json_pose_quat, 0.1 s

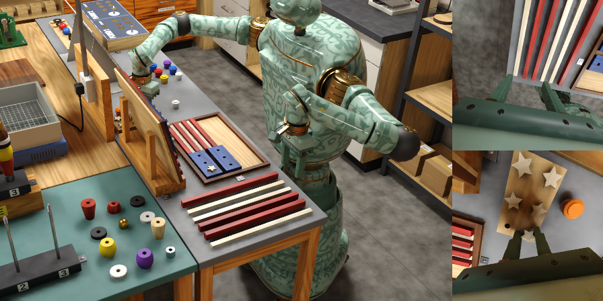R 551 -273 34, 0 0 -100, 55 -83 0, 27. L 360 378 162, -1 0 -100, 1 -100 0, 60. Base. Camera 1143 1408 1101, -40 -72 -57, -88 47 3
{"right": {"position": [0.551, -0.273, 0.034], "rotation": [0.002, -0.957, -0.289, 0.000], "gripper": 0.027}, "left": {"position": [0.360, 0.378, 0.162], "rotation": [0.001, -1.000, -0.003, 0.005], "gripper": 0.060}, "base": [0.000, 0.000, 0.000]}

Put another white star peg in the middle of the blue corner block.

{"right": {"position": [0.551, -0.273, 0.045], "gripper": 0.000}}
